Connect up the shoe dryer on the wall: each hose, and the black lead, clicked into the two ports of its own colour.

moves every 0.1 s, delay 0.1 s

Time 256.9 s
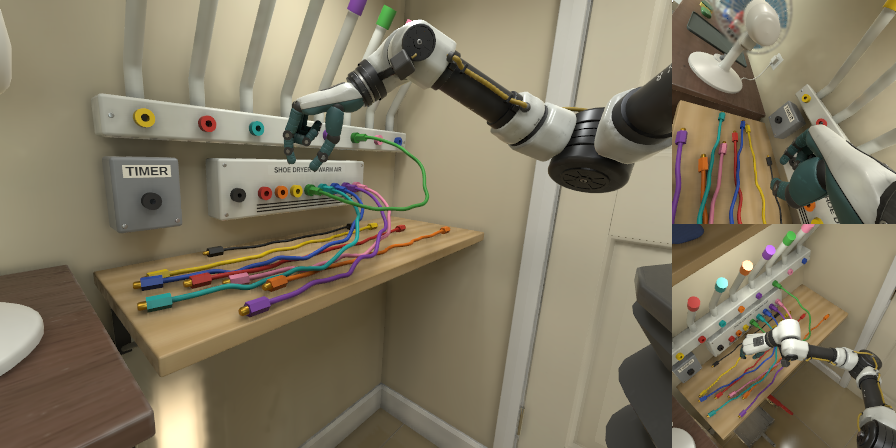C512 R486496382472595513404474487011t515528624i515566625m506543574r490541566l479539559e593490366

hold
R501498499
hold
hold
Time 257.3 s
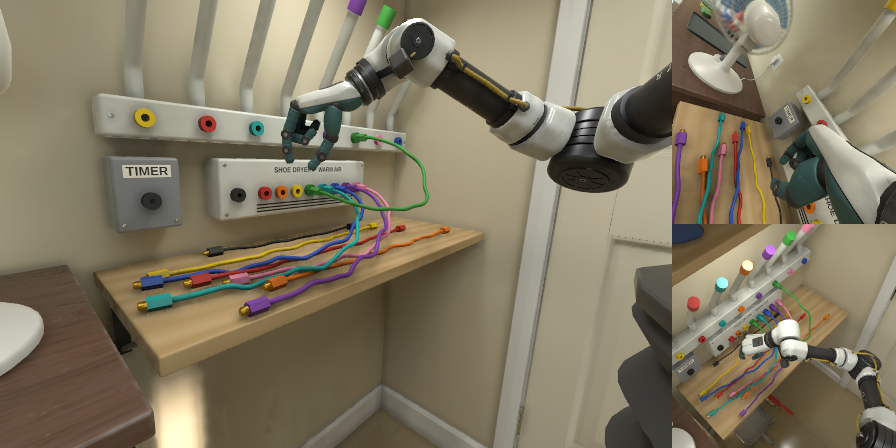C512 R486496382472595513404474487011t515528624i515566625m506543574r490541566l479539559e594489366

hold
R500501494498501500500
R500504489496503500500
R499509482493506500500
R499512477490508500500
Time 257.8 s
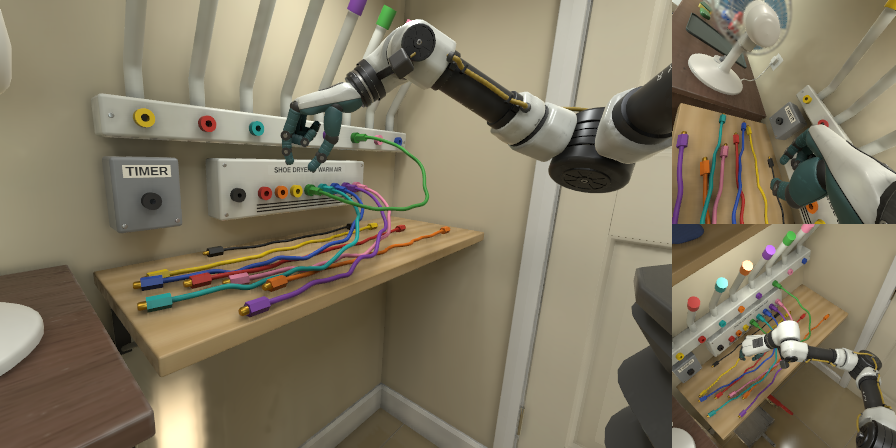C512 R486497380472596510404474490011t515528624i515566625m506543574r490541566l479539559e594491365

R498514474486510500500
R499515473484512500500
R499515474483513500500
R499514475483513500500
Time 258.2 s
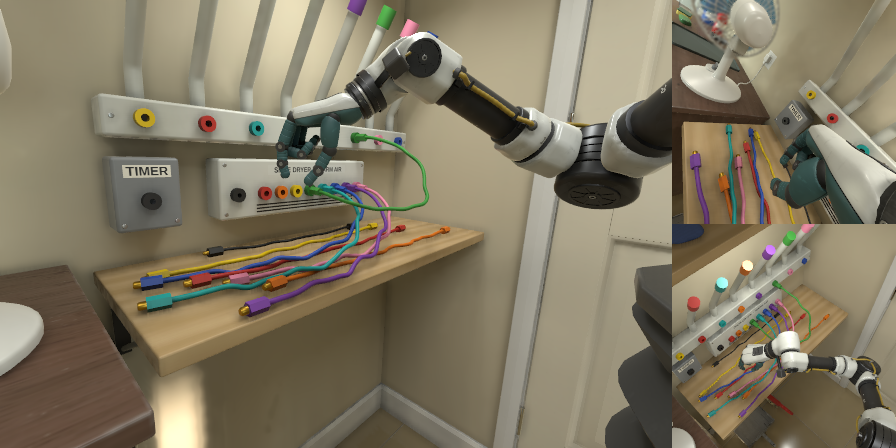C512 R486503371473596497404473508011t515528624i515566625m506543574r490541566l479539559e594498361

R499514477483513499500
R498514478484512499500
R499515479484512499500
R499515479484512500500
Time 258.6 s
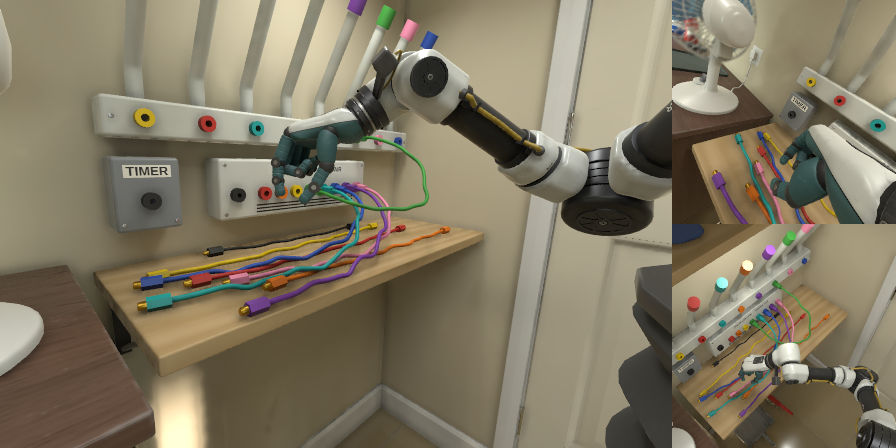C512 R485510361471593479407478531011t515528624i515566625m506543574r490541566l479539559e593507354

R499515480483513500500
R499516480483513500500
R499517481483513500500
R499520481483513500500
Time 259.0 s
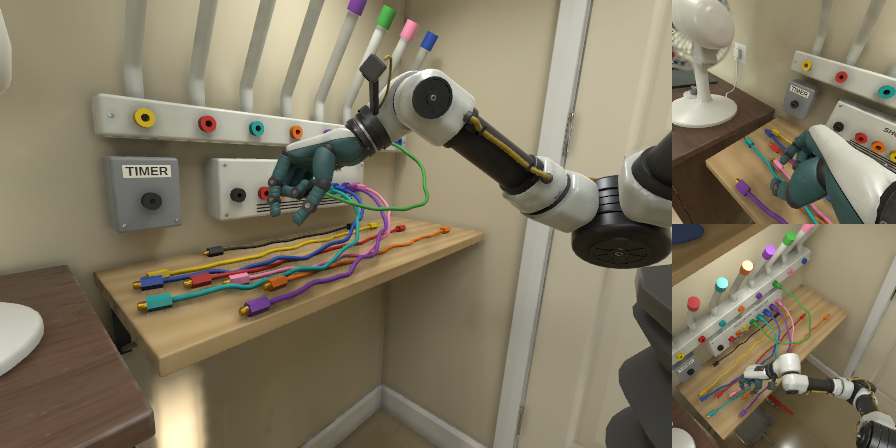C512 R484515354466588466413485548011t515528624i515566625m506543574r490541566l479539559e592516346

R499522481484512500500
R498524482484512500500
R498525485486511500500
R497524488488510500500
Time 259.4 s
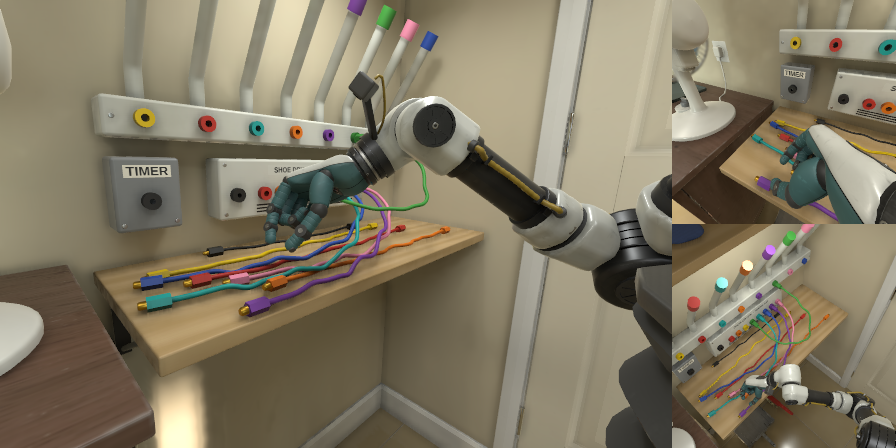C512 R483525347459578453423498564011t515528624i515566625m506543574r490541566l479539559e592525333

R498520493491507500500
R498515497494505500500
R499509500
R499503499499501500500
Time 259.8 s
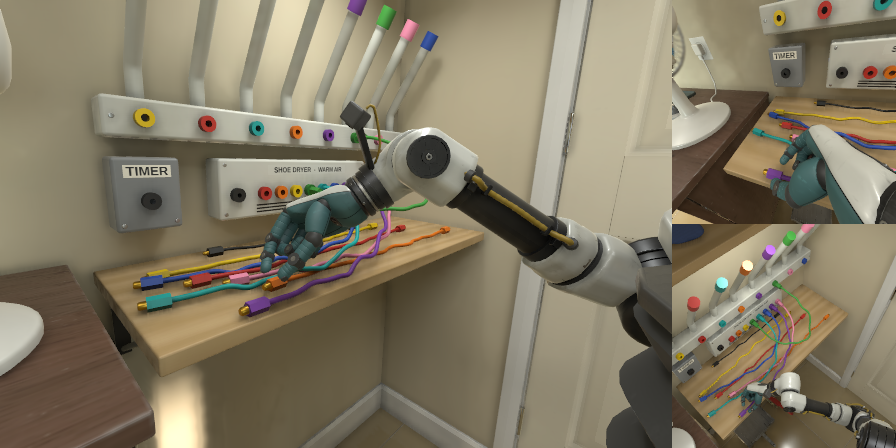C512 R482531345455573449428504570011t515528624i515566625m506543574r490541566l479539559e591528327

R500500499
hold
hold
R497502498
R493507497500499500500
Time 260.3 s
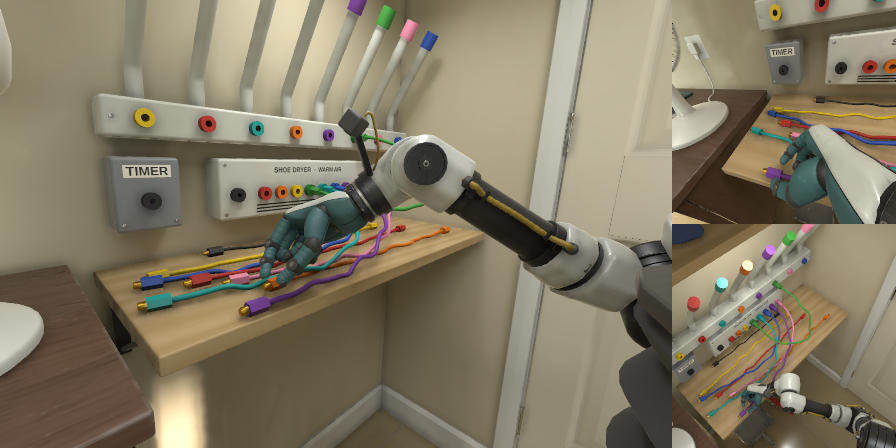C512 R482532345455573449429504570011t515528624i515566625m506543574r490541566l479539559e591529326

R489516496
R488521495500498501500
R492521496
R496516497
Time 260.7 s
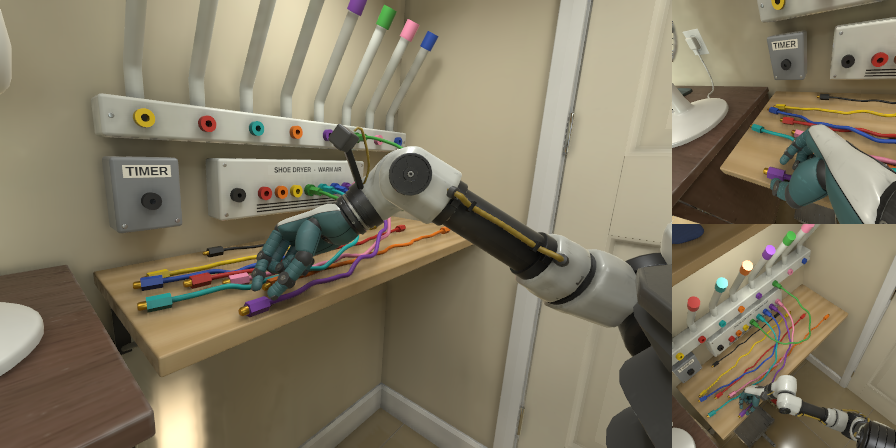C512 R478538344455573448427504569011t515528624i515566625m506543574r490541566l479539559e586532320

R500508499
hold
hold
hold
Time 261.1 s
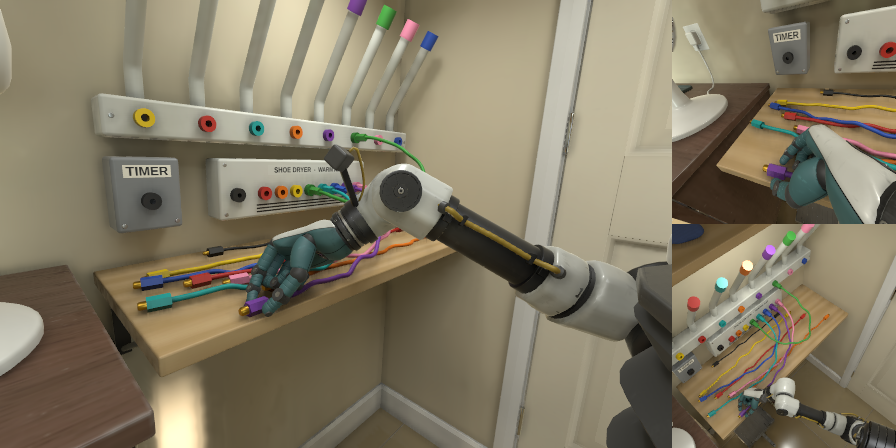C512 R478541344455573448427503568011t515528624i515565625m506543574r490541566l479539559e587532319

Rt500505500i500497500
hold
hold
Ri500496500
Ri500498499
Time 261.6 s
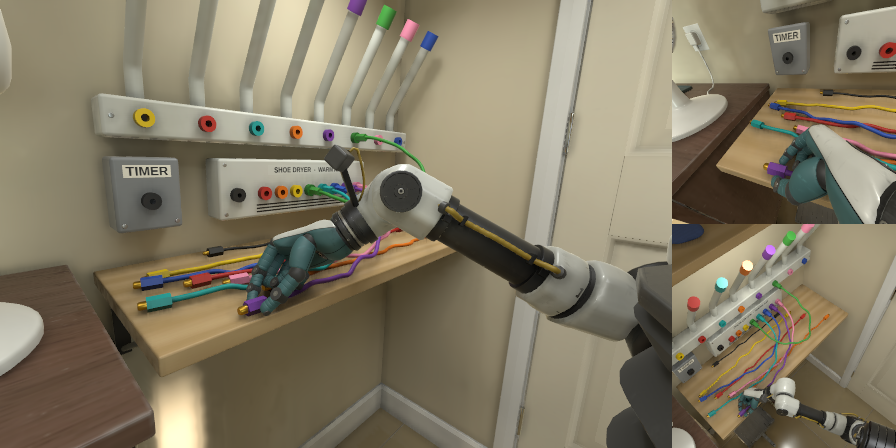C512 R478541344455573448427503568007t516532625i515564625m506543574r490541566l479539559e587532319

Rt500507498i501493498m500500499r500500499l500500499
Rt500513496i501488496m500500497r500500497l501500497
Rt501514496i502487497
Rm500500497r500500497l501501497
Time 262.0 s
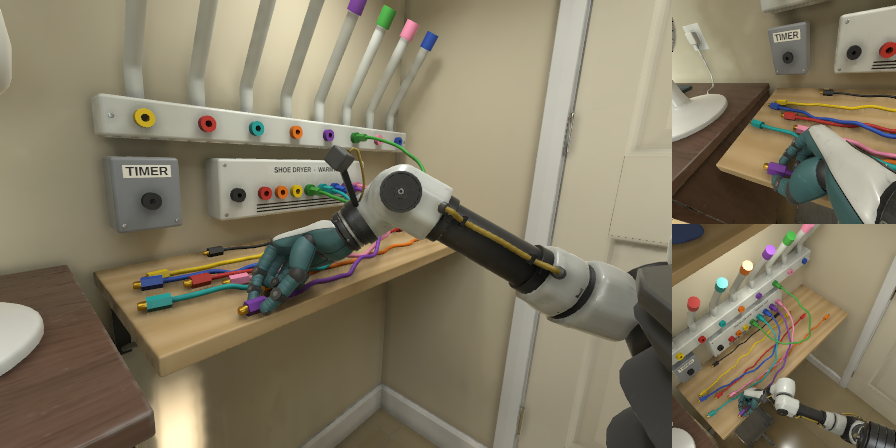C512 R478541344455573448427503568005t516533624i516563625m506543572r490541563l479539557e587532319

Rm500500497r500500497l501500498
Ri501488496m500500497l500500498
Rm500500497r500500497l500500498
R501500498
R502500497t500514496m500500497r500501497l500501498
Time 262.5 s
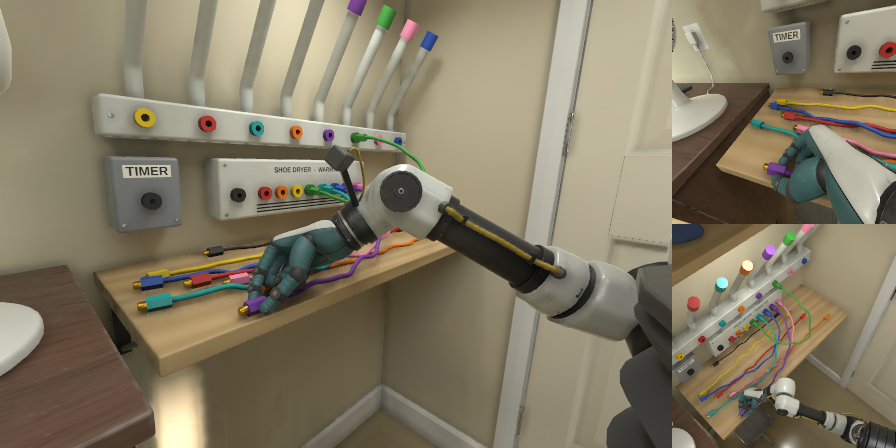C512 R478541344455573448427504568005t516533624i516562625m506544568r491540560l479540554e587532319

R504500496
R504500495m500500497r499501498l500501498
R504500495
R504500495
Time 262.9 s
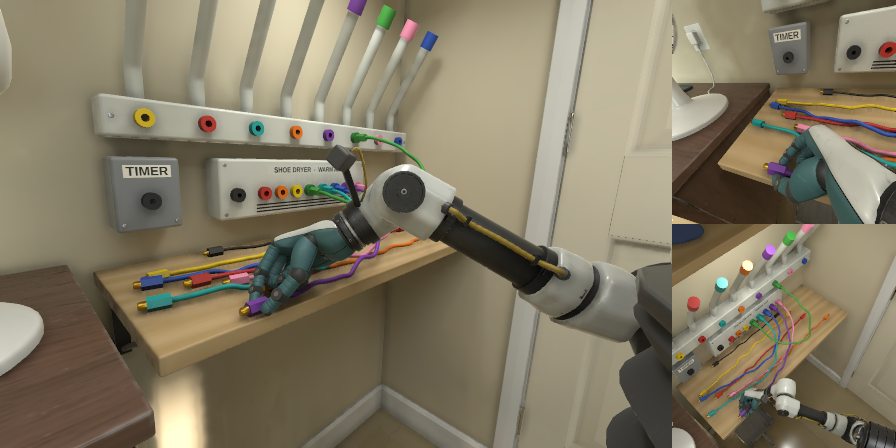C512 R479541343455573448427503568004t515534624i515562625m507544564r490541557l478541552e588532318

R504500496m500501499r500501499l500501499
hold
hold
hold
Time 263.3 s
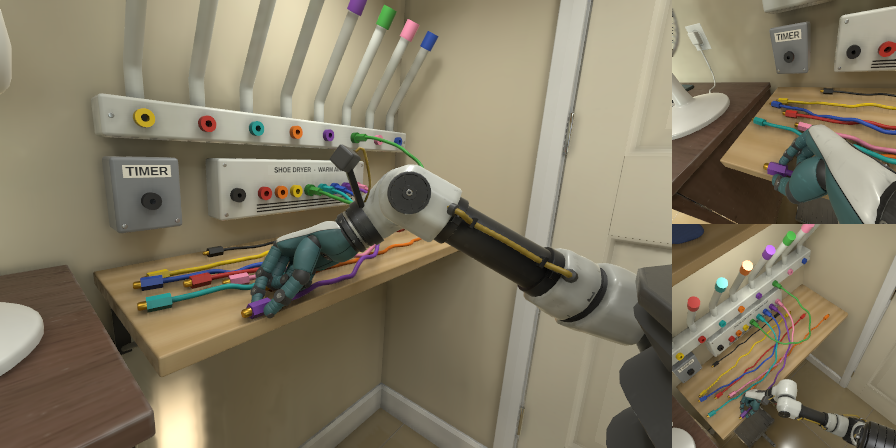C512 R479541342455573448427503568005t515534624i515563625m507545563r490542556l478542551e588532318

R501496499t502521492i503480493l500500501
R501490499t503530487i505472488
R500480500i506471487r500501500
R499473500t503523491i504479492m500501499l500500499
R499475500t503515495i502487496r500501499
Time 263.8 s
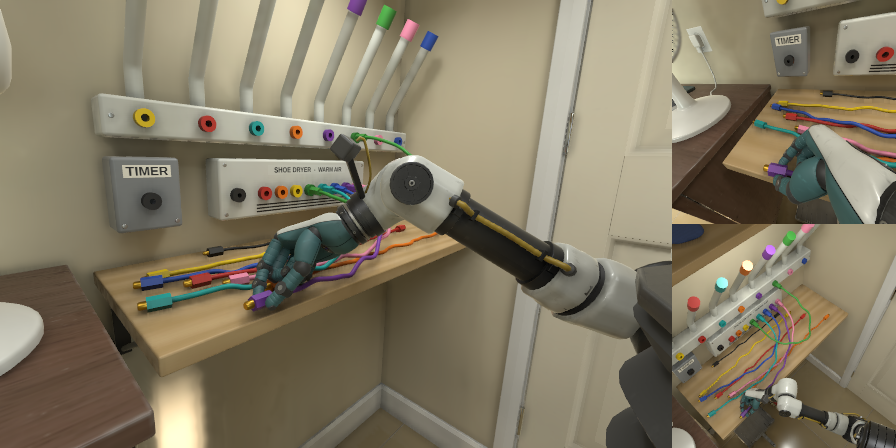C512 R479536343455573448427504568004t513534624i516561625m507545563r490543556l478542552e588532320

R499480500i502488496
hold
R500494499l501500500
hold
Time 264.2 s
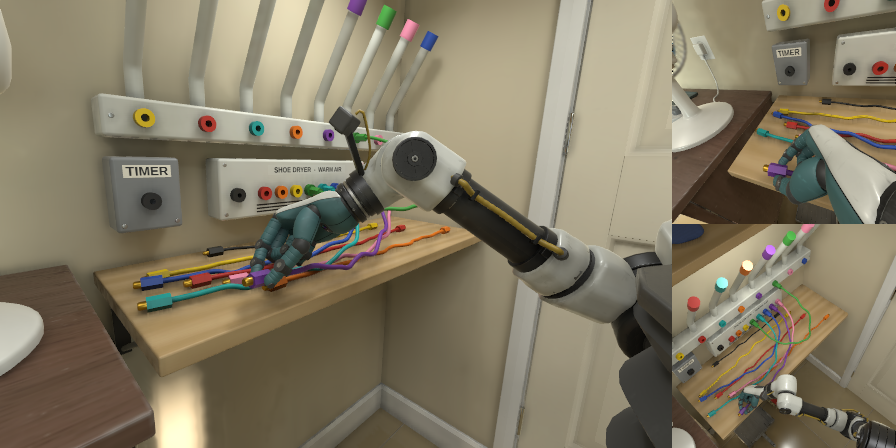C512 R479531343455573448427504568005t513534624i516561625m507545562r490543555l478542551e586531323

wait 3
R500494503500502500500t503518494i502484495
R501487508501504499500i502484494
R503477518502508499500i503483494
R505469526504512498500t504519494
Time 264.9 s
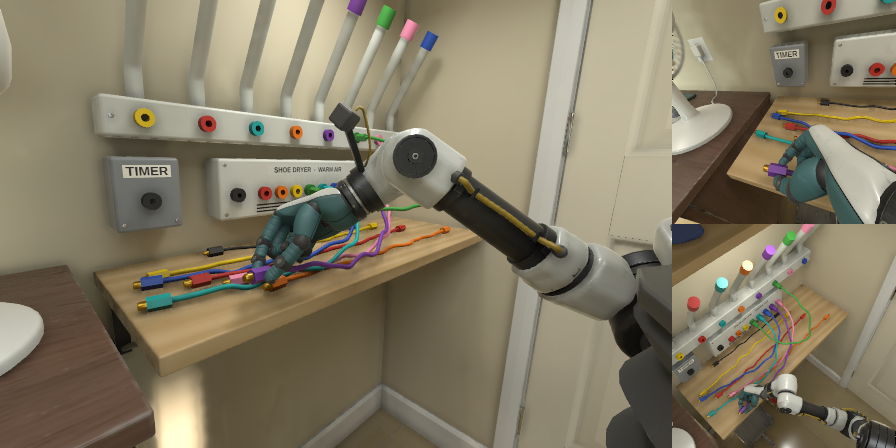C512 R479528346453574451430504572004t513534624i516561625m507545562r490543555l478542551e586529326

R507464532505516498500
R508462534506519498500
R508465533506520498500t504521492i502482493
R508468531506520498500
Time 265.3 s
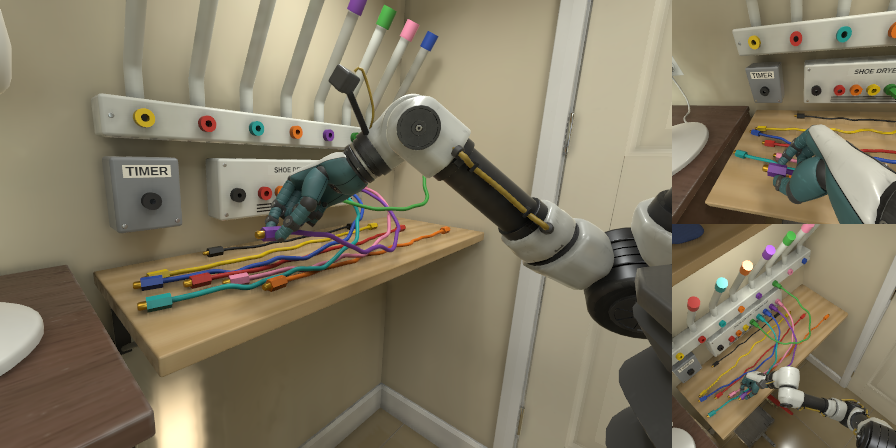C512 R482515360446577467448500586004t513534624i517561625m507545562r490543555l478542551e584525334

R509471529506520498500t505525490i503478491
R509473529506520498500t505528488i504475489
R510475528506520498500t505531486i504471487
R510476528506520498500t506534483i505468484
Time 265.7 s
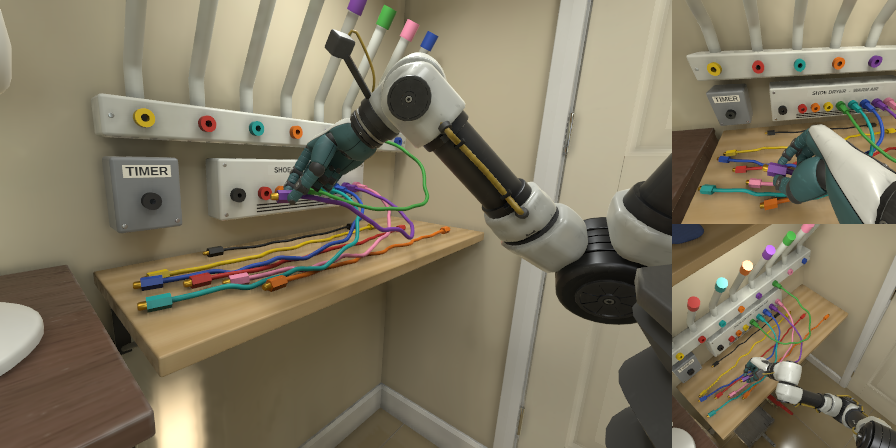C512 R485506370442580485469496595004t513534624i517561625m507545562r490543555l478542551e576524336

R510477528507520498500t507538480i506466481
R510478528506521498500i506466481
R510480528506521497500
R511481529506521497500
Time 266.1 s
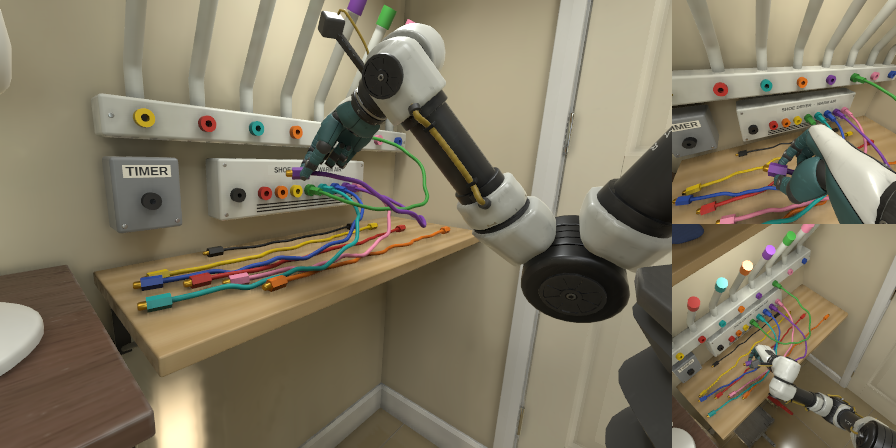C512 R489498383444582508498489599003t512535624i516560625m507545562r490543555l478542551e565523335

R512481530506520497500
R512482531506520498500
R513482533505520498500t507531486i505472487
R513483535505521498500t506523491i504479492
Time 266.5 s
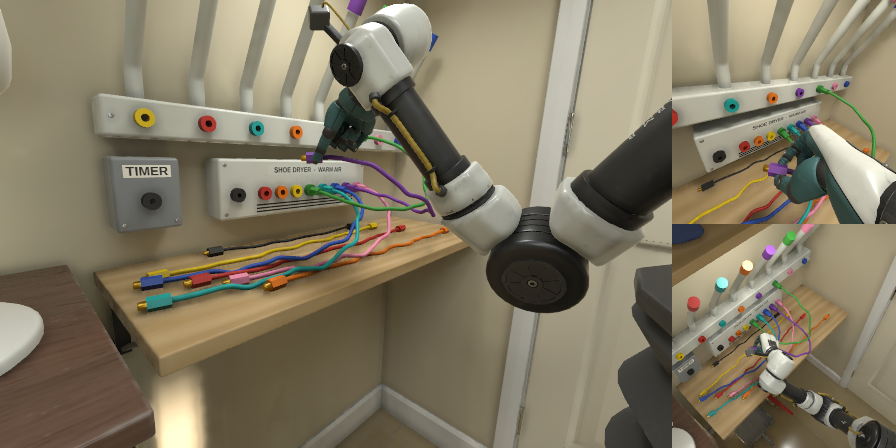C512 R494493394450583525519482596003t512535624i516560625m507545562r490543555l478542551e557520337

R514483537505521498500t505522491i503480492
R514485537505521498500t504518494i501484494
R514485540505521497500
R513485543505521497500
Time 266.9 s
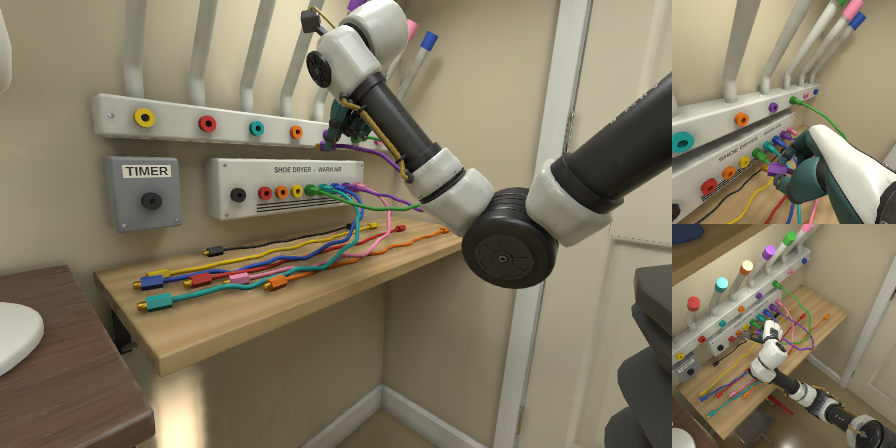C512 R500487411463582544547476585004t514533625i517561625m507545562r490543555l478542551e552514342

R512485547505520497500
R510486549506520498500
R506487549505518498500
R501490545505515498500t503523491i502481492
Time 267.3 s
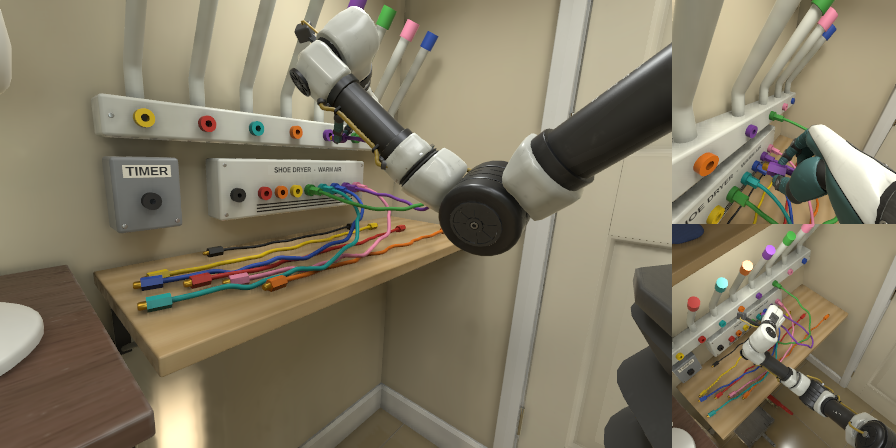C512 R505482430479580556565469569004t515533625i517561625m507545562r490543555l478542551e546504348

R497494533503510499500t503527489i503477490
R495498520502506499500t504531486i505474488
R496499508501503500500t504534484i505471486
R498499502t505536482i504467483
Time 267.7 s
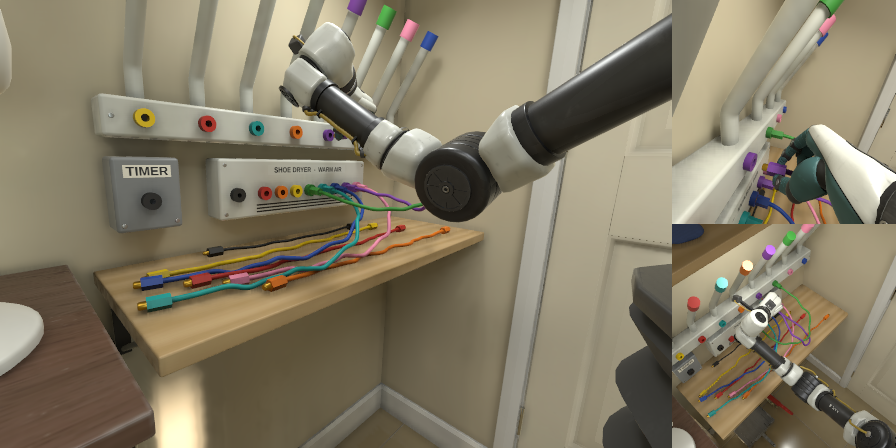C512 R504481440486579560571466562004t514534624i517560625m507545562r490543555l478542551e540498350

Rt506538480i507466481
hold
hold
R500497499501499500500
R499496500502498500500
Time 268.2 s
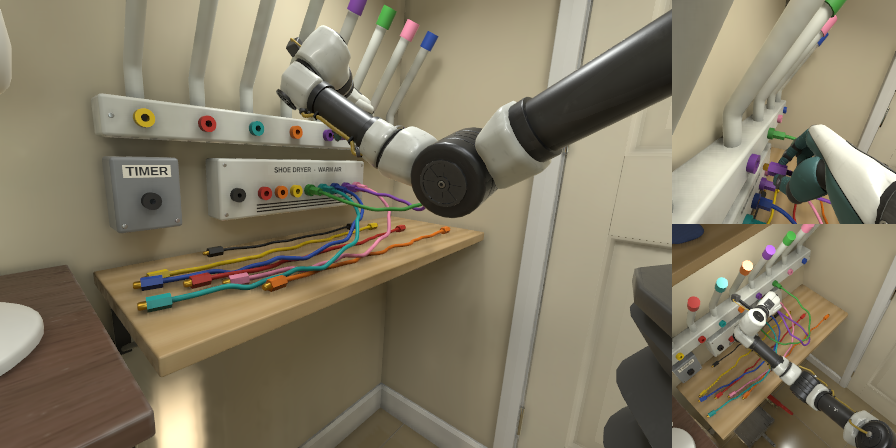C512 R503481440486578560572466561003t514535624i516560625m507545562r490543555l478542551e540498350

R496496502502497501500
R494497504
R494498505
R495498504501499500500
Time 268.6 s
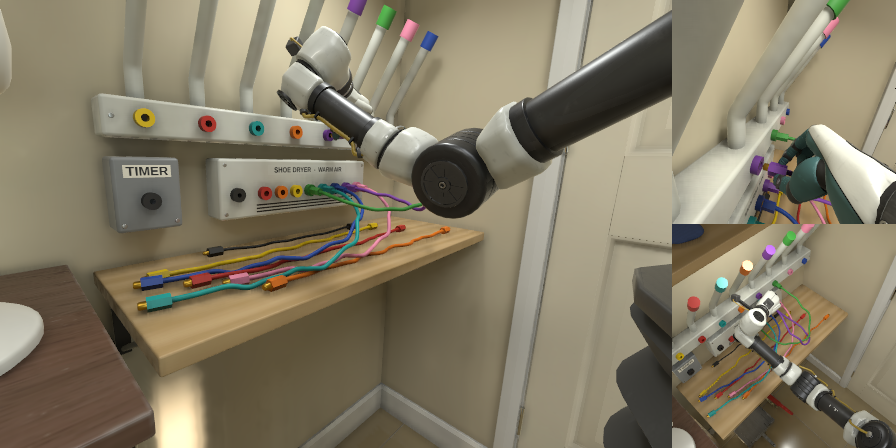C512 R502481442484577561570466562003t514535624i516560625m507545562r490543555l478542551e539497350

R497497501
hold
hold
R499499500
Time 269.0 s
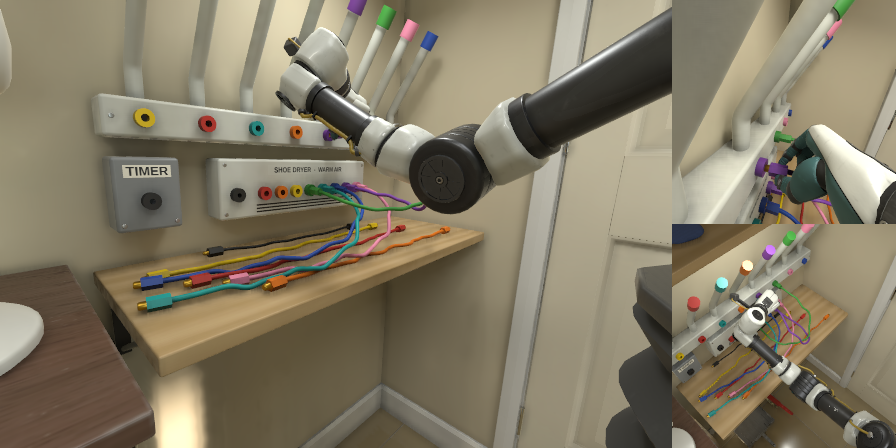C512 R501481443483577562570465562003t511535624i516560625m507545562r490543555l478542551e539497350

R497500500502502502500
R493502500505505505500
R489503501506506507500
R487503503505505506500t510536481
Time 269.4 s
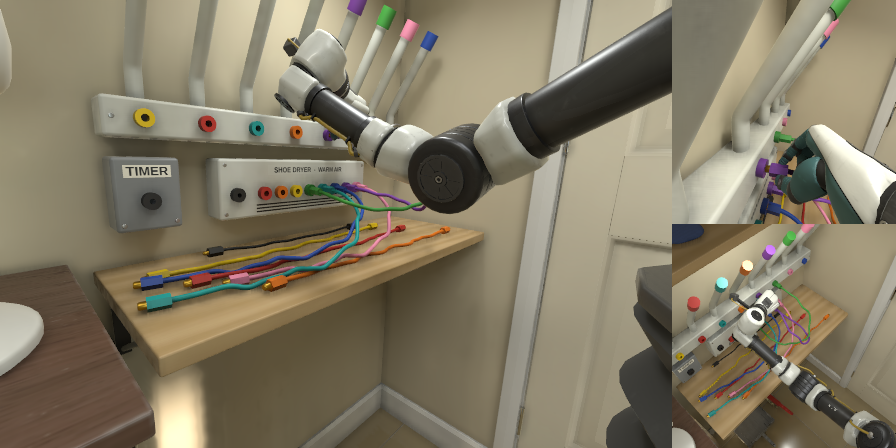C512 R500481443484574565574466558002t510536624i516561625m507545562r490543555l478542551e538497349

R488502504
hold
hold
R491502503t511533483
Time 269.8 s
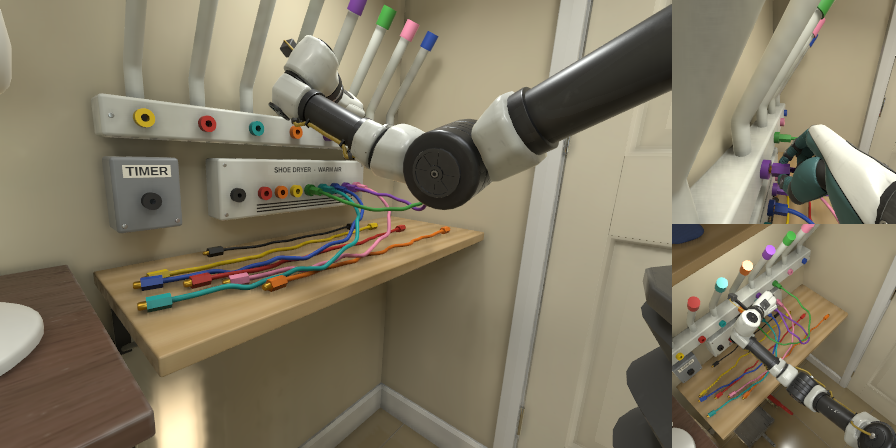C512 R499481444484571568578467553001t508538622i515563625m507545562r490543555l478542551e536495348

hold
hold
hold
R491504501502497502500t513534482i508461479
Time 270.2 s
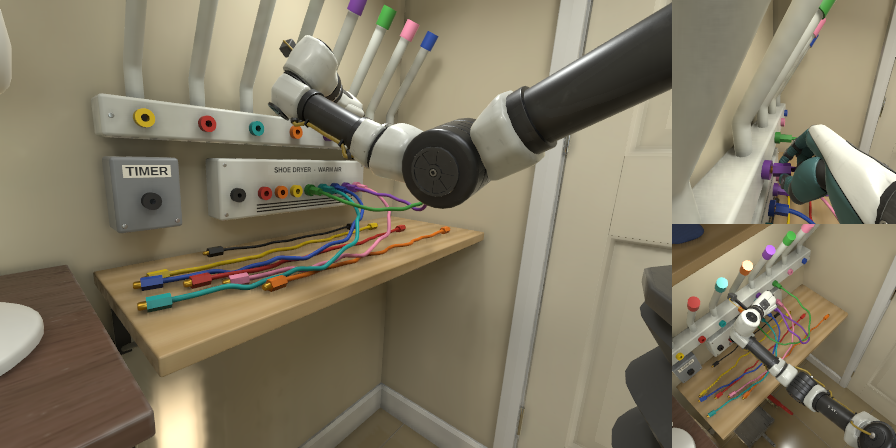C512 R499481444484571568578467553000t506539622i515563625m507545562r490543555l478542551e536495349

R490505501504497504500t513535481i508460478
R489505502504497504500t514534481
R489504503502497503500i509458477
hold
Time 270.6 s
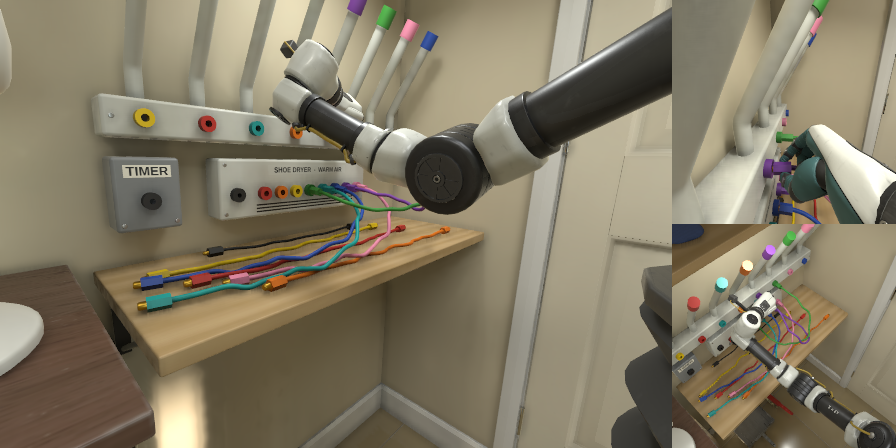C512 R498481444481568571578467553000t506542621i515565625m507545562r490543555l478542551e537497348

hold
hold
R494503500t507517493i504476492
R497502498t500501500i500499500
R498502498t500498500i500502500
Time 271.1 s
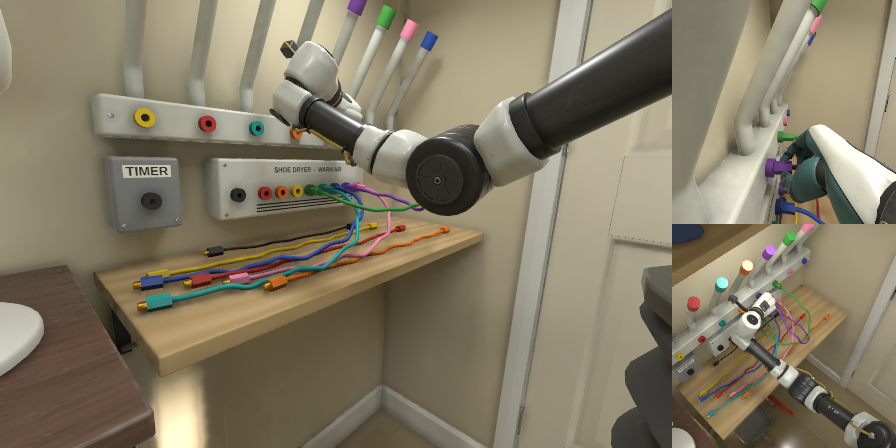C512 R498481444479567571578468553000t506542621i515567626m507545562r490543555l478542551e537498348

R500501497t500496500i500503500
R504496493
R508491487500499500500
R511485475499496500500
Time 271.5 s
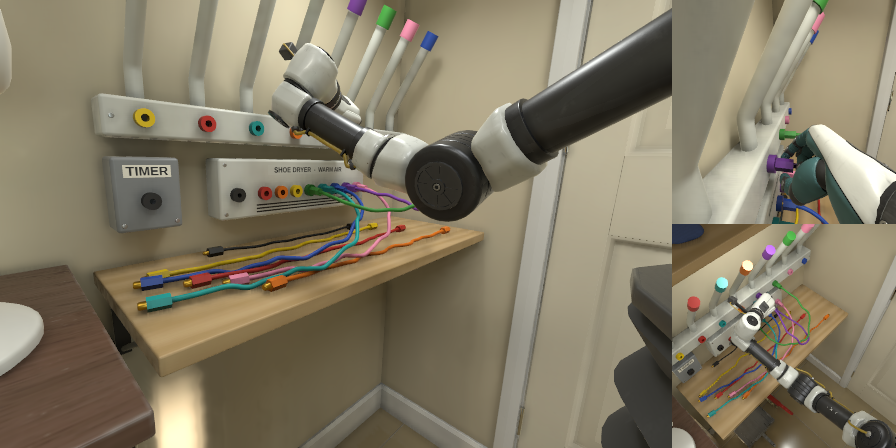C512 R497482443478567571577468555005t506538621i514572626m507545562r490543555l478542551e539499348

R510483463498491500500
R501489454497486500500
R490500452496482500500t503493502i500497500m500499505r500499502l500499501
R481510456495480499500t506492503i500495500m500498507r500498506l501498505
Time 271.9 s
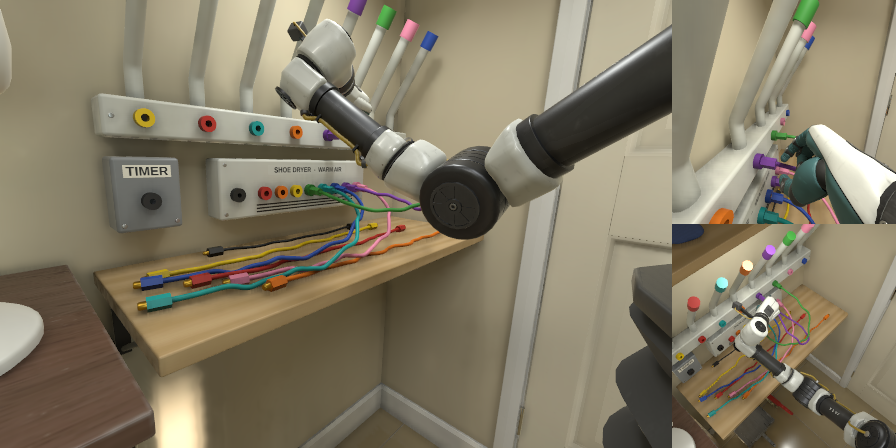C512 R499478430470569566570469564005t506538621i515570626m507545562r490543556l478542551e544507344

R478513461495479499500t507492503m500499508r500498504l500498504
R478514466495479499500r500499507l501498506
R479514468495479500500t503498501m499501503r500499505
R479515470495480500500t502499500m500500502r500499505l501500504
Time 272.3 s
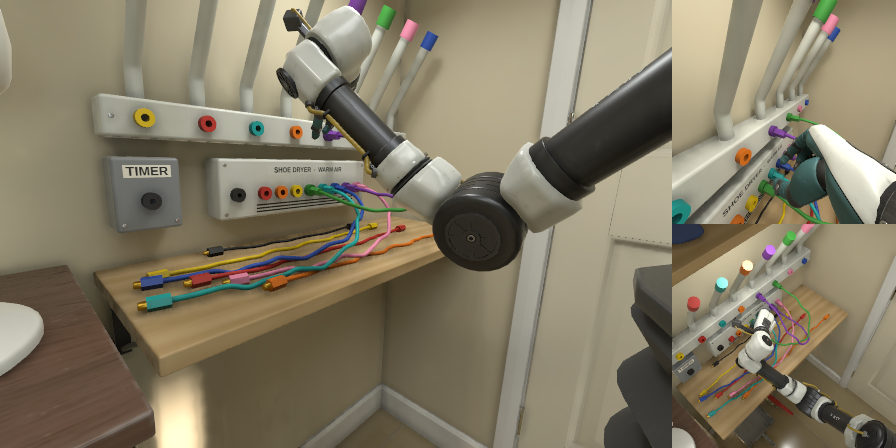C512 R489484414453574549547474584011t514529625i515566626m506544571r490541564l479539558e546513339

R479515472495480500500m500500502r500500502l500500502
R478515474495480500500t501499500m500500502r500500501
R478515475495479500500m500500502
R479515477495479500500
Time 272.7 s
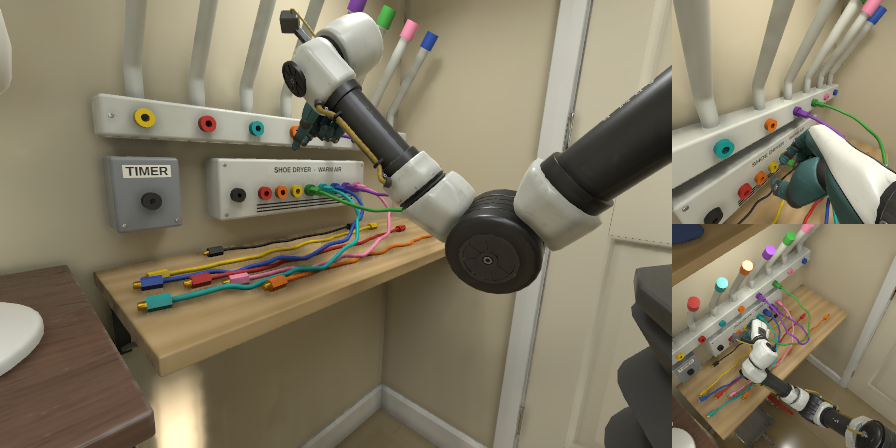C512 R480490404443576530524480595012t515528624i515566626m506544573r490540566l479539559e548517335

R479516478495479499500
R479517479495479500500
R478519479495479500500
R478519479495480500500
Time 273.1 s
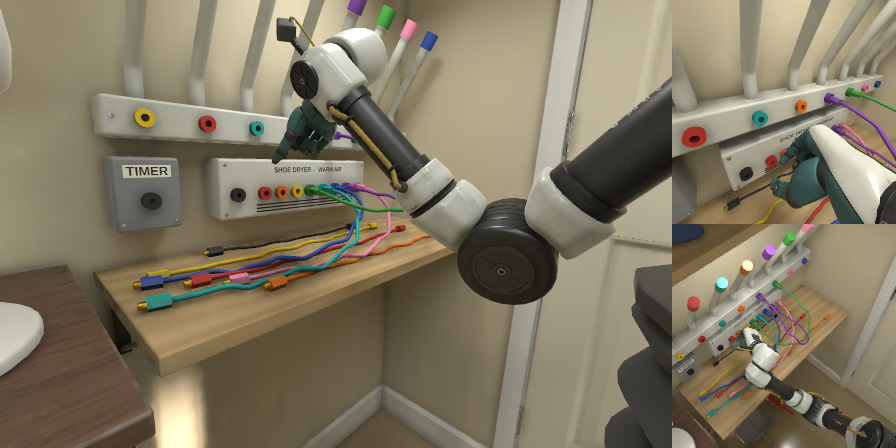C512 R471498395438578509498486599012t515528625i515566626m507544574r490540566l479539559e552519335

R477519479495480500500
R476520479495479500500
R475521479495479500500
R475521479495479500500
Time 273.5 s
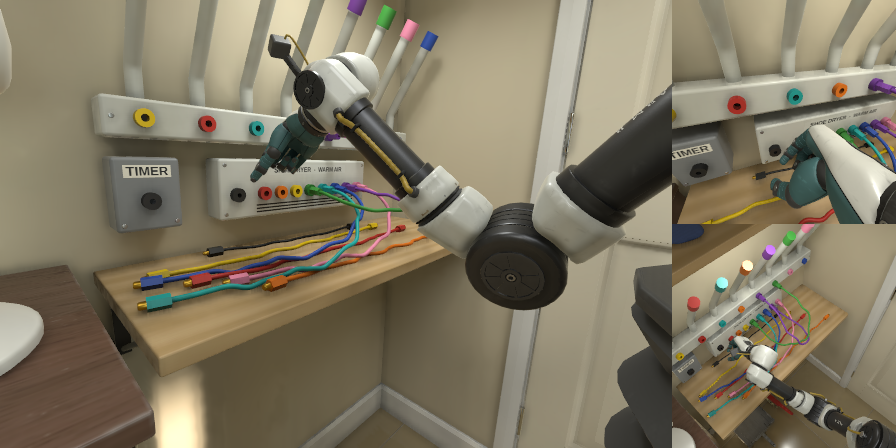C512 R463505388438578490475492596012t515528625i515566626m507544574r490540566l479539559e553520334

R474522479495480500500
R473523478495479500500
R472525477495480500500
R470528476495480500500
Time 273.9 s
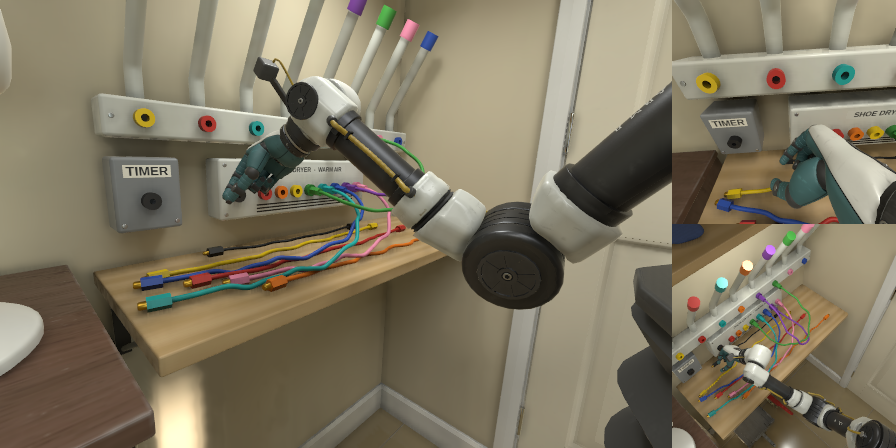C512 R454514380444577469450498587012t515528625i515566626m507544574r490540566l479539559e550519334

R469530475495480500500
R470532477496482500500
R474529481497485501500
R482524488498490500500
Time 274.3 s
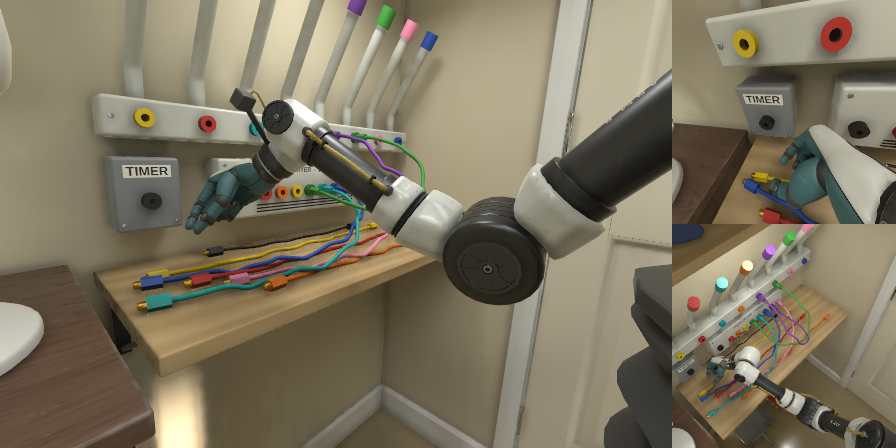C512 R442526371454574452431503572012t515528625i515566626m507544574r490540566l479539559e543517331

R490516494499494500500
R496508498
R499503498500499500500
hold
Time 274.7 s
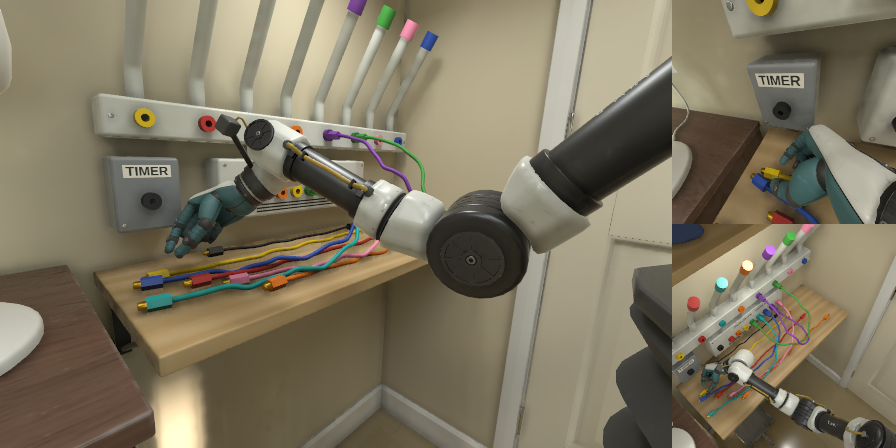C512 R438532369457574447425504566012t515528625i515566626m507544574r490540566l479539559e540516331

R500498499
hold
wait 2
R498500498501500501500
R494502497501499502500
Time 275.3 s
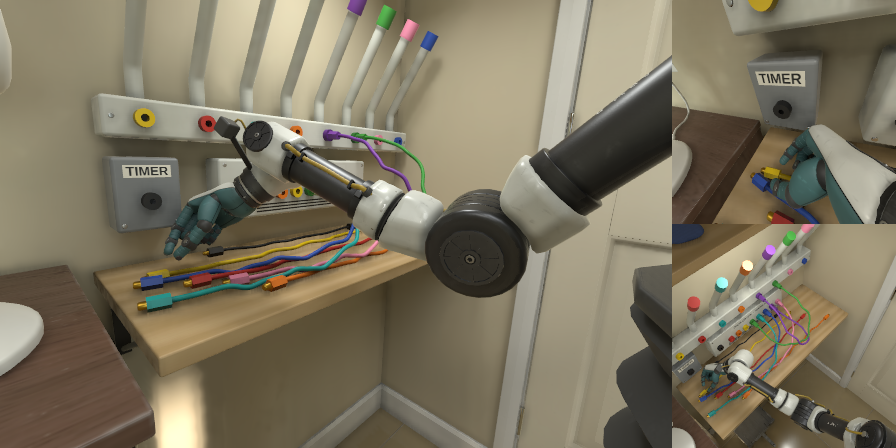C512 R438532369458574447425504566012t515528625i515566626m507544574r490540566l479539559e540515331

R488508496502499504500
R485511495503499505500
R488513496
R493510498502500502500
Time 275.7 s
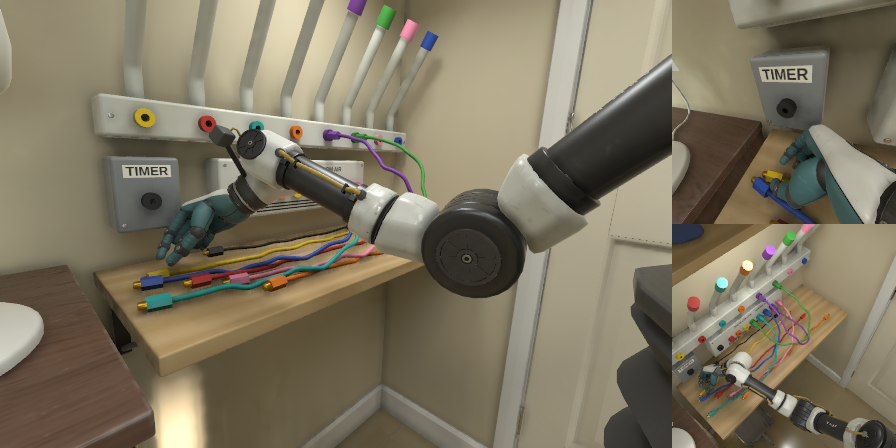C512 R433537368455573449424499565012t515528625i515566626m507544574r490540566l479539559e538515329

R496505502
R495501503
R494498504
R494498504
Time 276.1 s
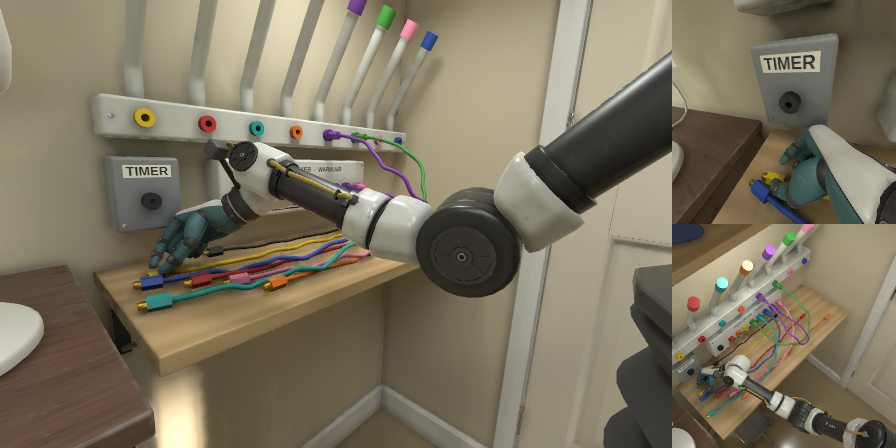C512 R431538369454573449424497565012t515528625i515566626m507544574r490540566l479539559e536513329

R496498503
R496498503
hold
Rt499501500m499500501
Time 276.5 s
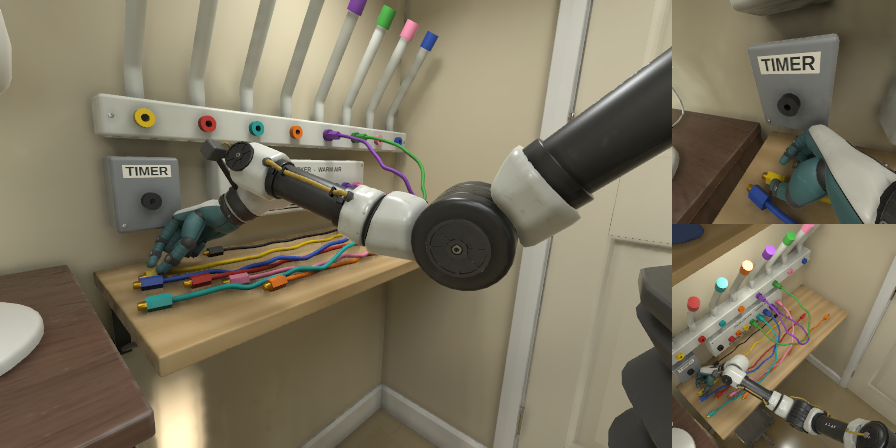C512 R430539370453573451425496566012t516527625i515566626m507544574r490540566l479539559e535513329

hold
R498497502t499502499
hold
R498497501
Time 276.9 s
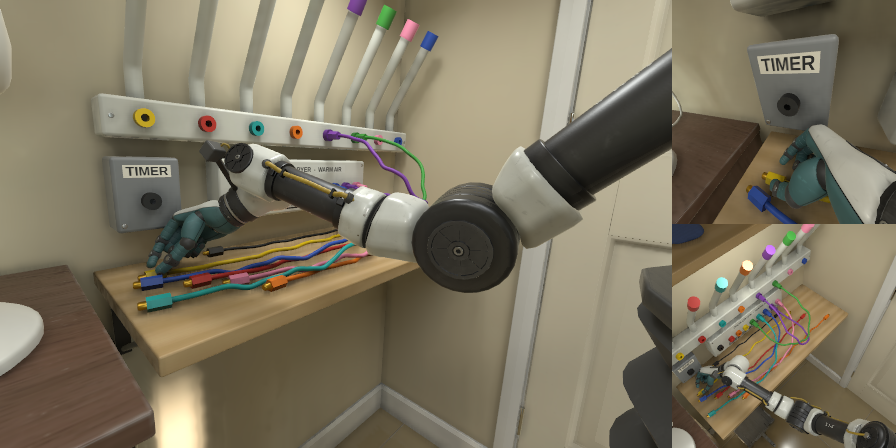C512 R430539370452573451426496567012t515527624i515566626m506543574r490540566l479539559e535513329

R499497501497498497500
R501498499496498495500
R502498498495499493500
R502502498495499494500t500499501
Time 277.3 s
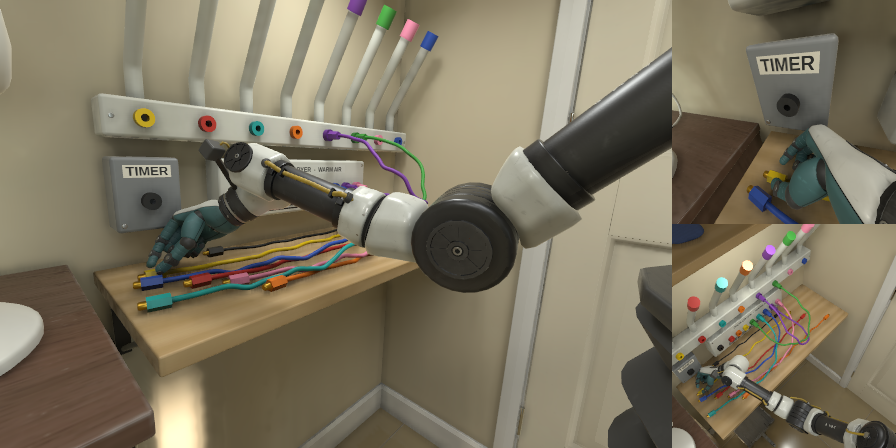C512 R431538370454573450426500567011t515529624i515566626m506543575r490540566l479539559e535513329

R502507498
R502508498
hold
R501499499499499499500
